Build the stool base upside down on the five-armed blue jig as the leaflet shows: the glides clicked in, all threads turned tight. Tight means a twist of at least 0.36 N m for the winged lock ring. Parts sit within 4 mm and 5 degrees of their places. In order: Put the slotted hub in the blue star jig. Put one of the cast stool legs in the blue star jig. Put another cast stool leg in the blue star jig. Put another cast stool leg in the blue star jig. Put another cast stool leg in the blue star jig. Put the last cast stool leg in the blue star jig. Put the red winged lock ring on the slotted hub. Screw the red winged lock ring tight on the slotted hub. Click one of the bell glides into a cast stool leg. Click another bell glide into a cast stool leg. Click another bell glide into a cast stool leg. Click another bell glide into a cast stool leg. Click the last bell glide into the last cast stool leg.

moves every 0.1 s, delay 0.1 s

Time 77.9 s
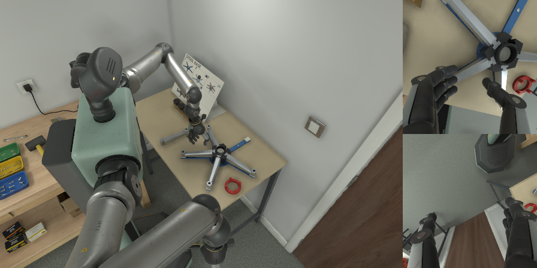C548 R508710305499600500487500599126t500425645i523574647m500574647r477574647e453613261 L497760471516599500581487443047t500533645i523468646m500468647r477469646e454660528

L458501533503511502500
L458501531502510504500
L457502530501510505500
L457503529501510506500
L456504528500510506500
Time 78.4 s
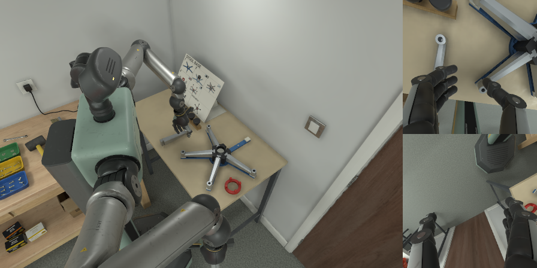C548 R508710306499600500487500599126t500425645i523574647m500574647r477574647e454613261 L472761490508600501567495426047t500533645i523468646m500468647r477469646e418660537

L457508527500509506500
L465518521500508505500
L475528515500506504500
L486527508500503502500
L495519503
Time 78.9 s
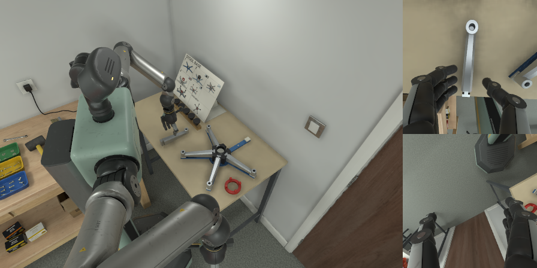C548 R508710306499600500487500599126t500425645i523574647m500574647r477574647e454613261 L455772501500600500558500418047t500533645i523468646m500468647r477469646e403662536

L499509500
L499503499500500500500
L499500499
hold
hold
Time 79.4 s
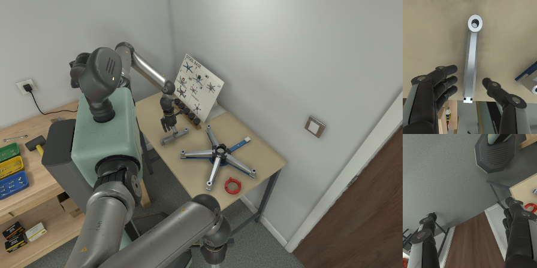C548 R508710305499600500487500599126t500425645i523574647m500574647r477574647e454613261 L455775501500600500557500418047t500533645i523468646m500468647r477469646e404663536

hold
hold
hold
L499499499
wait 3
L501506500
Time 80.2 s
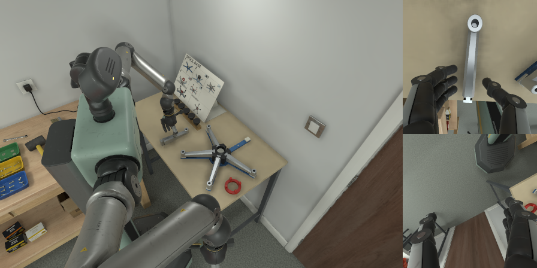C548 R508710306499600500487500599126t500425645i523574647m500574647r477574647e454613261 L455775501500600500557500418047t500533645i523468646m500468647r477469646e404663536

L502513501
L502518502
L501520501t500498500i500501500m500502500r500501500
L500517500501500500500t500494500i500505500m500505500r500505500
L499512500t500491500i500508500m500508500r500508500
